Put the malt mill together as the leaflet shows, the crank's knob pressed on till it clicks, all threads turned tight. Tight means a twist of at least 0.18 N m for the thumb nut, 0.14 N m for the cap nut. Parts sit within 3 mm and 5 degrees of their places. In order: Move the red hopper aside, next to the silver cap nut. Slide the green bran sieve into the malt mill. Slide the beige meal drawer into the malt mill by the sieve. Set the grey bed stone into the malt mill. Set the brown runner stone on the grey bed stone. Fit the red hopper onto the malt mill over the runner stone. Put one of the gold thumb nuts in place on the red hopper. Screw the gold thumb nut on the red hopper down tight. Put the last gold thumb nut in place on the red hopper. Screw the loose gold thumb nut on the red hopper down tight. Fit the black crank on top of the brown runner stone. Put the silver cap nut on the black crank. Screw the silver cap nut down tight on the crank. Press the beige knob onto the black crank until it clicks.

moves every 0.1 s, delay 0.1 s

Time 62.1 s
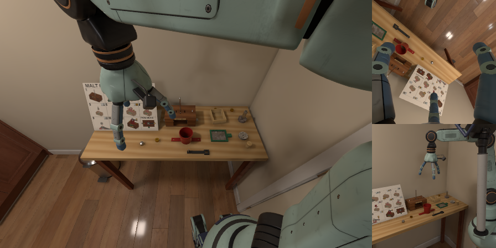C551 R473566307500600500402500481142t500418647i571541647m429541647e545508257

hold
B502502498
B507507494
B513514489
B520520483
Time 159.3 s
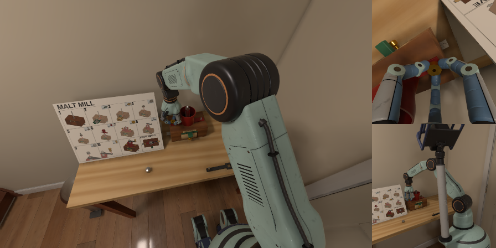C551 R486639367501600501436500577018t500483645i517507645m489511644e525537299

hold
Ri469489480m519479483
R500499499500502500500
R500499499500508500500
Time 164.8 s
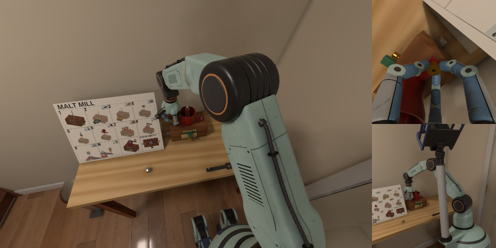C551 R486638367500600500458500591019t500482646i515511646m489512645e525536299

R502499500500466500500t500499500i499500500m499499500
R500499500500459500500t500498500i500500499m498500500
R499500499500460500500t500503501i502497501m499495502
R499500499500475500500i503496500
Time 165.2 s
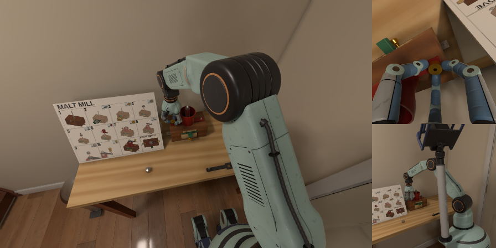C551 R486638367500600500420500560024t500479646i516514646m486512645e525536299

Rt500504500i502497500m497498500
Rt500503498i495496498m505496497
Rt500511494i484491492m516491490
Rt500518490i476486485m525486484
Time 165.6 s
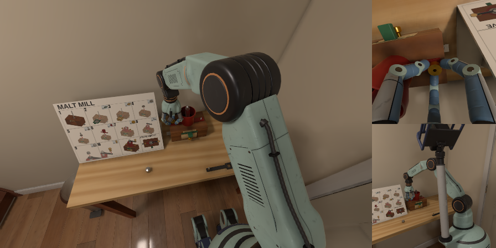C551 R486638367500600501412500548021t500482646i517510646m485509646e525536299

R500500500500501500500t500519489i476486484m526486483
R500500500500508500500i475486484
R499500500500515500500t500519489
R499500499500517500500i473487483m525487483
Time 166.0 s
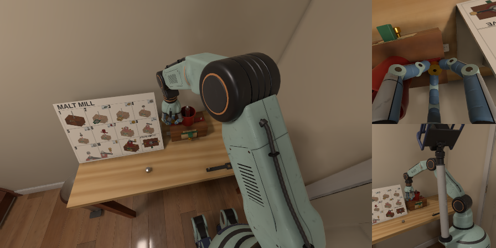C551 R486638367500600501415500552018t500483645i517508646m487508645e525536299

R499500499500518500500t500520489m524486483
R499500500500517500500i471489483m523484483
R499500500500513500500i471491483
R499500500500508500500i470492483m522482483
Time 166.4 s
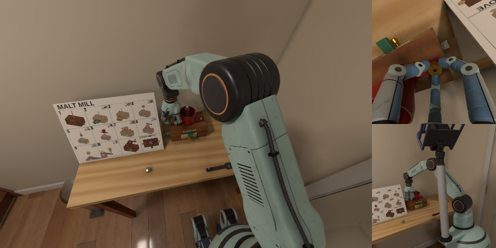C551 R486638367501600500433500574018t500483645i518505645m489511645e525536299

Rt500517491i473495486m519482486
Rt500519489i470495483m521480483
hold
R500500500500501500500t500519490i470496484
R500500500500507500500m520479483
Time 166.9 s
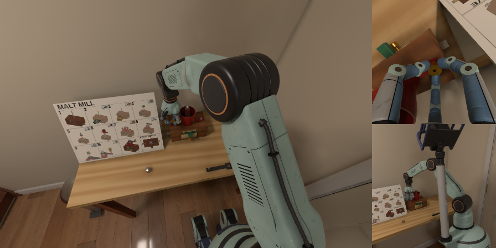C551 R486638367501600500436500577018t500484645i518505645m488511645e525536299

R499500500500514500500
R499500500500517500500i469497483
R500500501500516500500i469499484m519477483
R500500501500510500500
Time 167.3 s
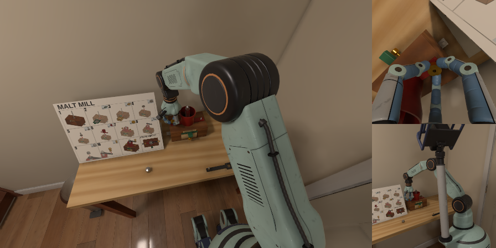C551 R486638367501600500454500589018t500484645i518503645m489513645e525537299

Rt500518490i469502484m517475483
hold
Ri469504485m516473484
R500500501500499500500t500513493i475501488m515481487
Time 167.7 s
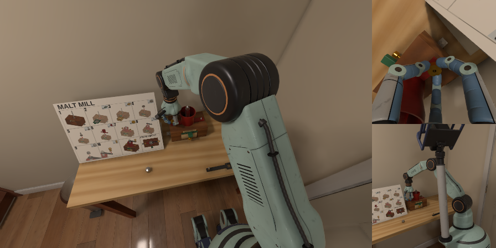C551 R486638367501600500456500590018t500484645i518503645m489513645e525537299

R500500501500492500500t500505498i492499497m505493497
R500500501500485501500t500499500i501500500m499500500
R500500501500484501500t500497500i503502500m498502500
R500500500500487500500t500496500i504503500m496503500
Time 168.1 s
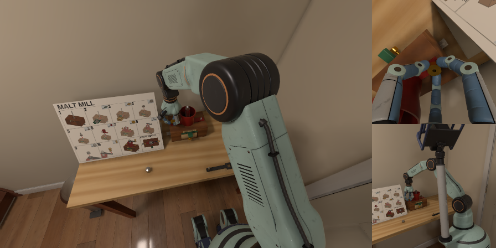C551 R486638367500600500441500581023t500481646i520503645m487514646e525536299

R500500500500492500500t500491500i506508500m489503500
Rt500491501i504508501m490501501
Rt500495501i502507501m492499501
hold
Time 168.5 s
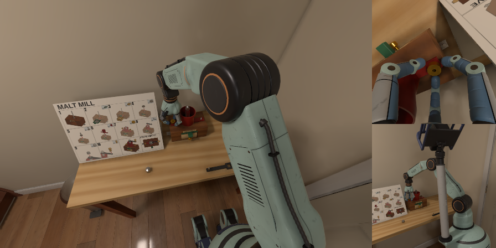C551 R486638367500600500435500576039t500472646i524512646m478515646e525536299

Ri500502501
hold
R500498500t500501500m500499500
R500488499t500504498i495498498m505496498
R501476498t500501500i499500500m500499500
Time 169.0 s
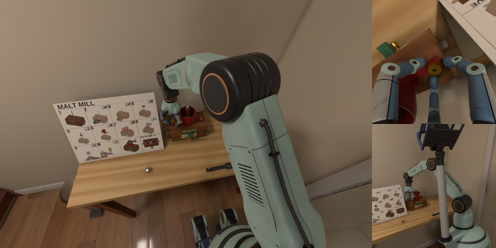C551 R486637367500600500435500576039t500473647i524513647m476514646e525536299

R503462495500499500500t500503499i496498499m503498499
R506450492500498500500t500505499i493496498m506497498
R514444491500495500500t500499501i501501501m499501501
R523443493500492499500i503502501
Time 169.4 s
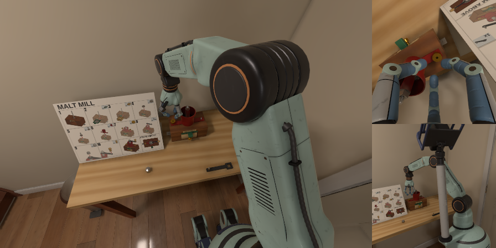C551 R489615364500600501432499574028t500477645i519511645m481511645e530527291

R536452499499487499500
R548463505499482500500
R557479511499479500500
R562494515500478499500
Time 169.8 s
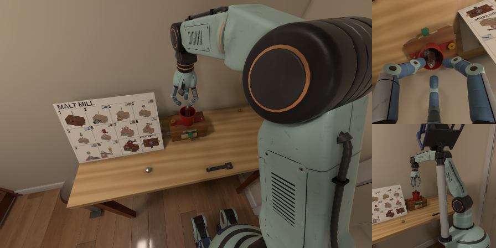C551 R509599365499600501416499554036t500474647i523513646m477513647e540521285

R562508518500478499500
R560516520500478499500
R558521522500478499500
R556525523500479499500
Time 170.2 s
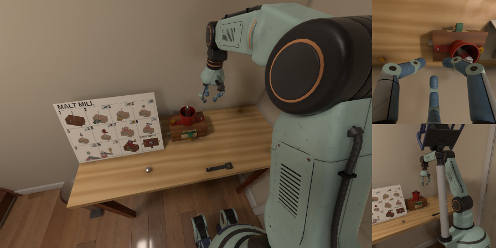C551 R535605374499600500403499524036t500474647i523513646m477513647e547522289

R555529523500479499500
R553531524501480499500
R551533525501481499500
R550534526501481499500
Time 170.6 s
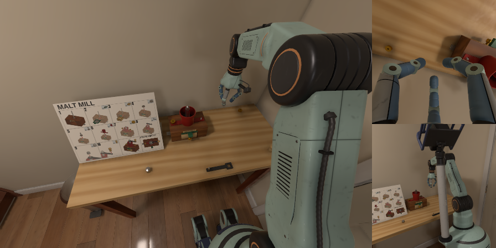C551 R559617384500600500400500493036t500474647i523513646m477513647e555531300

R549536528500481499500
R548537529500482500500
R545538530501483500500
R542537531501483499500
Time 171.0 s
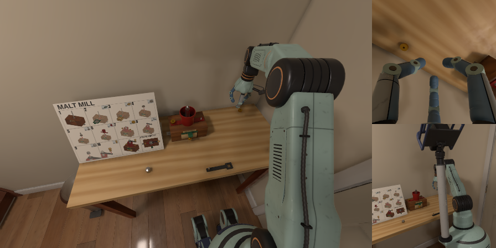C551 R580633396499600499406499466036t500474647i523513646m477513647e565548314

R536534533501485499500
R528530533501489500500
R517524525501493500500
R506518516
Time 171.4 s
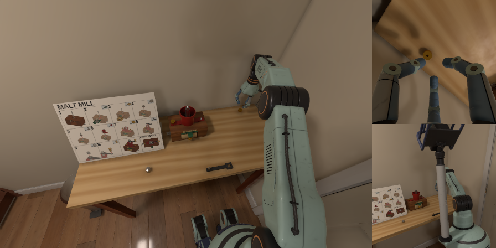C551 R592646408499600499413499450036t500474647i523513646m477513647e573574325

R500509508
R499503503501500499500
hold
hold
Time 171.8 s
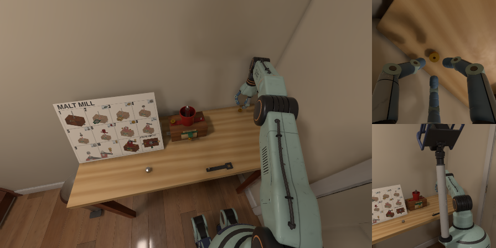C551 R593648411500600500414500449036t500474647i523513646m477513647e574579326

R500514500
R499526499
R499527499
R500520500t500505500i496498500m504498500
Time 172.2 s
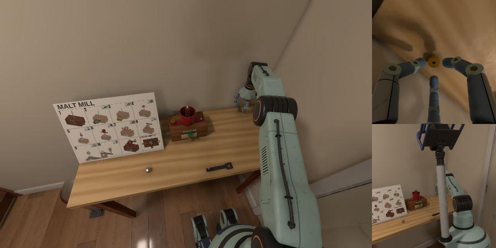C551 R592655410500600500414500449036t500474647i523513646m477513647e573580326

R500514501
R500509500t500501500i499500500m501499500
R500504500t500505498i495497498m506496498
Rt500501500i499499500m501499500
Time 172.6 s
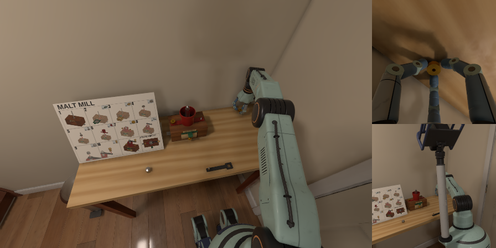C551 R592661410500600500414500449028t500478646i519512646m481511646e573583327

hold
Rt500510501i492495501m508495501
Rt500509500i493496500m507496500
Rt500505497i494497497m507496496
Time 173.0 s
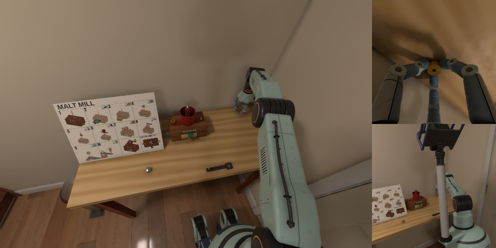C551 R593660411500600500414500449021t500483649i517510648m484509648e573582327

Rt500508494i488493492m512493492
R500501500t500512492i484490489m516491489
Ri485491491
Rm514492492
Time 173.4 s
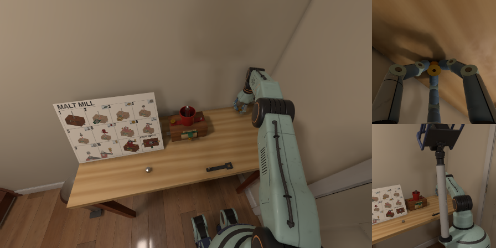C551 R592661410500600500414500449019t500482646i516509646m485508646e573583327

hold
hold
R499491495
R497480488
R489468478
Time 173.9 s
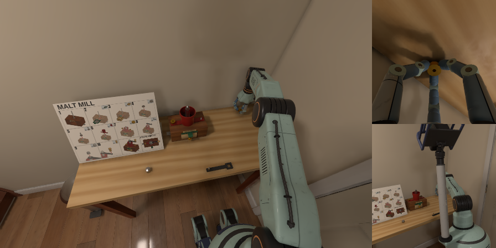C551 R592658409500600500414500449019t500483646i516509646m485508646e573574325

R480459469
R472452466
R468450468
R466452471
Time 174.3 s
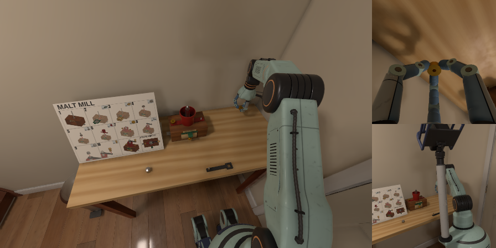C551 R583640396501600501414501449019t500483646i516509646m485508646e565546313

R463452472
R460452473
R459454474499499501500
R457456475
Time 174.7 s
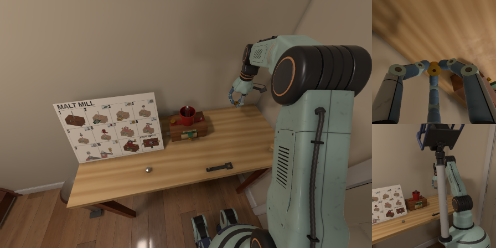C551 R568622385501600501414501449019t500483646i516509646m485508646e558533302

R454459476
R450465477
R446475479499499500500
R445497485
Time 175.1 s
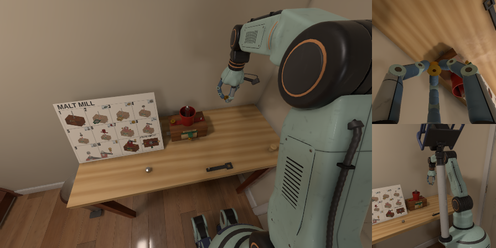C551 R545603373500600501414501449019t500483646i516509646m485508646e549520287

R448521491
R462543500
R478555506
R489554509
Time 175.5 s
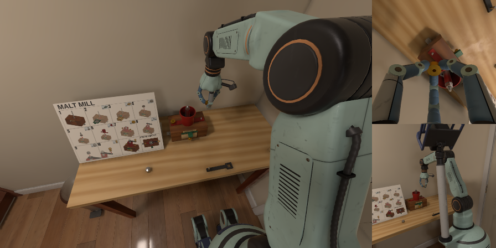C551 R526615371501600500415501448019t500483646i516509646m485508646e543524292

R495544509
R498532507
R500522504
R500512502
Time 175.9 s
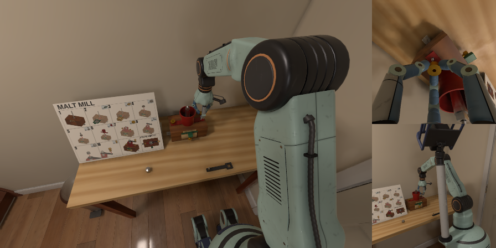C551 R524632374500600500415500448019t500483646i516509646m485508646e541530298

R500504501
hold
hold
R500501500t500511495i485490491
R501503500
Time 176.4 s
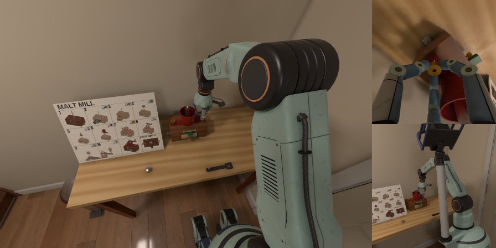C551 R524634374500600500415500448019t500483646i516509646m485508646e541531299

R501504500
R500505500
R500505500
R500504500500501500500
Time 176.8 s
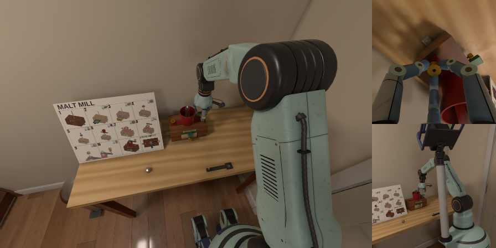C551 R524636374500600500415500448019t500482646i516509646m485508646e541532300

R500503500500506500500
R500503500500513500500
R500502499500525500500
R501500499500536500500
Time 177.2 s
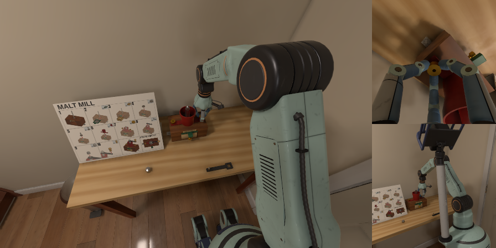C551 R524637374500600500408500461019t500482646i516509646m485508646e541532300

R501500499500541500500
R500500499500538500500
R500500499500524500500
hold
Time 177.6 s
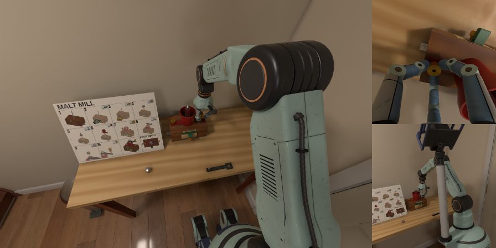C551 R524637374500600501401500515019t500482646i516509646m485508646e541532300

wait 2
Rt500506497i492496496m507495496
Rt500501500i499500500m501500500
Rt500498500i502501500m498501500
Rt500496500i504502500m497502500
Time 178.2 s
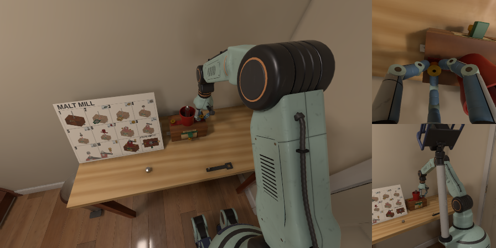C551 R524637374500600501402500518022t500481646i517509646m483510647e541532300

R499500500t500491500i508504500m492504500
R499500500t500497500i502502500m498501500
R500500499t500491500i510508500m492505500
R500499497t500494500i509508500m495503500
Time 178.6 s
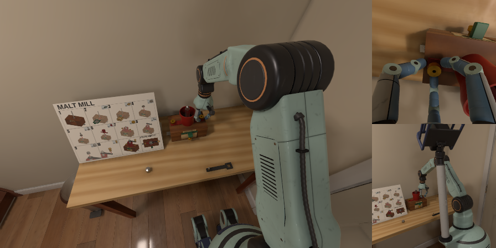C551 R524638374500600500402500518035t500474646i523511646m478513646e541532300

R501499495t500488500i516513500m489506500
R502500494t500491500i514511500
R503500492i506505500
R504500491i498498500
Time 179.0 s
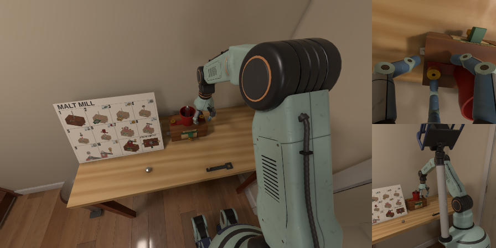C551 R525637372500600501402500519062t500463646i538523646m468518647e541530299

R508501492
R512501493
R513500491
R510500489i499499500
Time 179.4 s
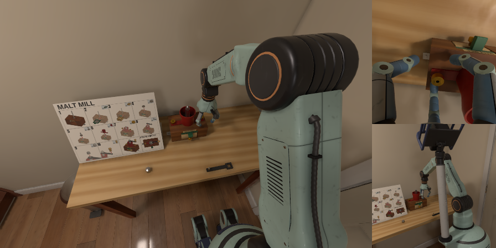C551 R529638368500600501402500519065t500462646i534520646m462522647e544527295

R505500488m507496499
R500500487m509497499
R495500487m511498499
R491501489m511499499
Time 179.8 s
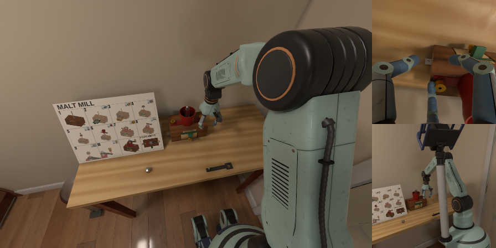C551 R530638363500600501402500519062t500462646i534519646m462515647e544525292

R487501494m509501499
R485500499m510507499
R486501504m505511501
R489502509m498511502
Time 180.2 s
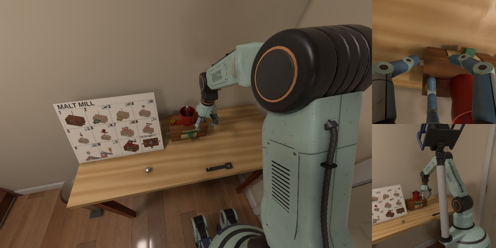C551 R525637362500600501402500519053t500462646i534519646m476513644e542525292

R494502512m494511502
R499502514m491508503
R505501513m491507502
R509500510m493504501
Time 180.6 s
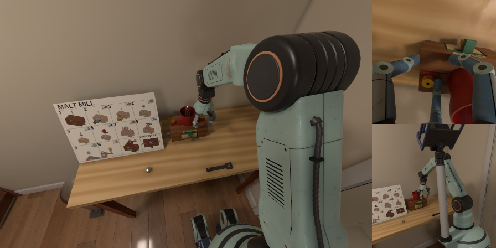C551 R525638367500600500402500518061t500462646i534519646m471526647e542528295

R511500505m495501501
R512500500m496497500
R511500495m499495500
R509500491m501492500
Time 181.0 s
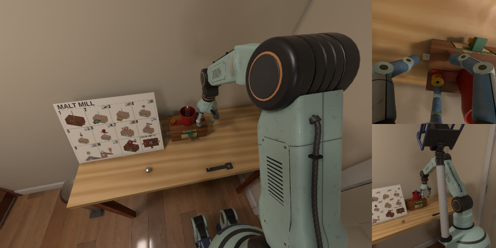C551 R529638368500600501402500518067t500462646i534519646m463530647e543528296

R506500488m505490500
R502501486m509488499
R496501486m513488498
R490500488m516491498
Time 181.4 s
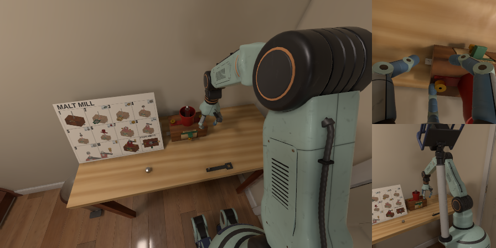C551 R530638363500600501402500519066t500462646i534519646m457516647e544525292

R486500493m516497498
R486500499m512502499
R486501504m506508500
R489501508m501510501
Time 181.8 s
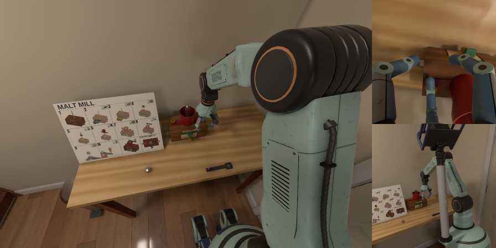C551 R525638362500600501402500519052t500462646i534519646m476508643e542525292

R494502512m494510503
R498502514m491510503
R504502513m487508504
R509502510m486507503
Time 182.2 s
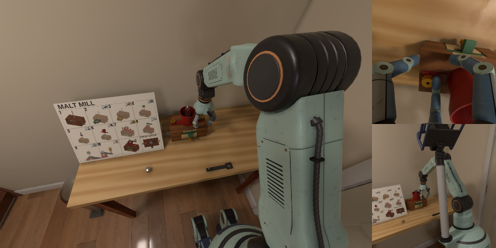C551 R524638367500600500402500518057t500462646i534519646m476523645e542528295

R512501506m486501502
R513500501m489496501
R512500496m494493500
R510500491m500494500
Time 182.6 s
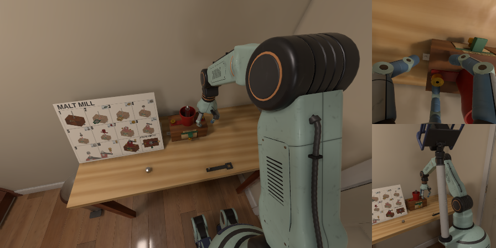C551 R529638367500600501402500518067t500462646i534519646m460525647e543528296

R505500489m503494500
R500500487m506495500
R495500488m509496499
R491500490m511496499
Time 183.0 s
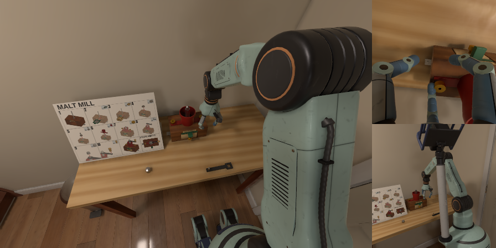C551 R530638363500600501402500519067t500462646i534519646m455516647e544525292

R487500494m514501499
R485501498m515505499
R485501503m515511500
R486501507m510517501
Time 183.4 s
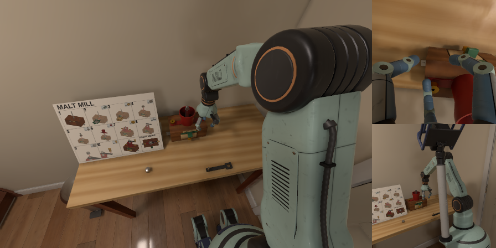C551 R526638362500600501402500520054t500462646i534519646m472503643e542525292

R491502512m501520503
R497503515m493516504
R504503513m488512504
R508501510m489508502
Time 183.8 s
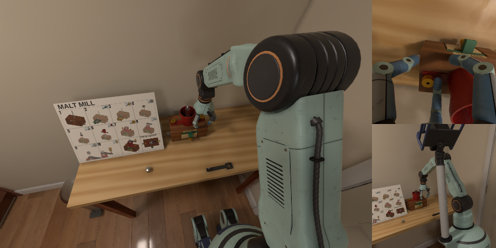C551 R525638367500600500402500519060t500462646i534519646m474525646e542528295

Rm492504501
R502500501m494499501
Rm496493500
Rm499491500
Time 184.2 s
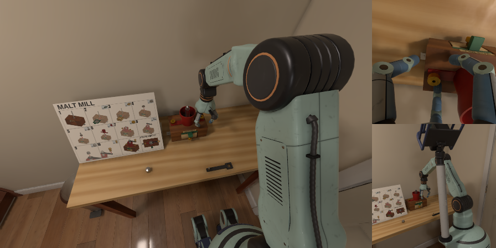C551 R526638368500600500402500519065t500462646i534519646m465527647e542528296

R500500500m503495499
R505500500m503494499
R511500499m503493499
R512500495m504492499
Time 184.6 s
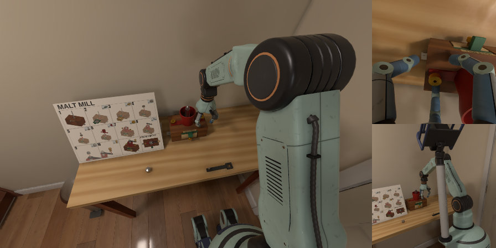C551 R528638368500600501402500518065t500462646i534519646m463525647e543528296

R510500491m505491499
R506500487m508492499
R501500486m510494498
R495500488m510496498
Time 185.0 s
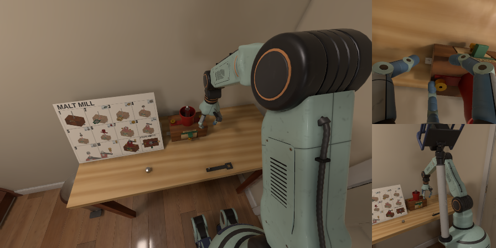C551 R531638364500600501402500519061t500462646i534519646m464514646e544526293

R491500490m507498499
R487500493m508504500
R486501498m505509501
R486501504m502513502
